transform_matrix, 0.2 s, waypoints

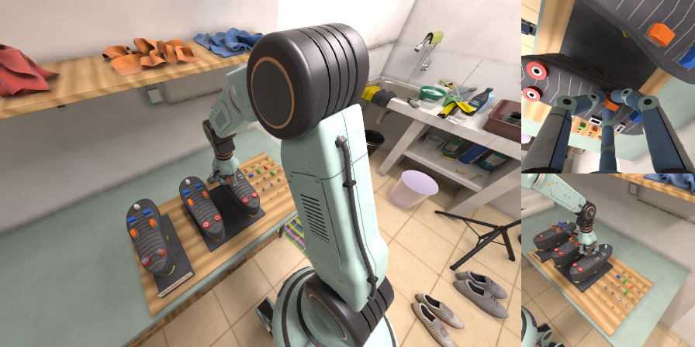R 459 1 173, 4 0 -100, 100 0 4, 11, tips 0 -13 145, 12 6 146, -13 7 145. Base. Camera 35 163 714, 53 -40 -75, -60 -80 0
matrix: -0.005 0.999 0.040 0.459 1.000 0.005 0.004 0.001 0.004 0.040 -0.999 0.173; gripper: 0.011; thumb: 0.000 -0.013 0.145; index: 0.012 0.006 0.146; middle: -0.013 0.007 0.145
base: 0.000 0.000 0.000

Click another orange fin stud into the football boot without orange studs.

matrix: -0.005 0.999 0.040 0.459 1.000 0.005 0.003 0.001 0.003 0.040 -0.999 0.174; gripper: 0.021; thumb: 0.000 -0.020 0.145; index: 0.018 0.010 0.146; middle: -0.019 0.010 0.145
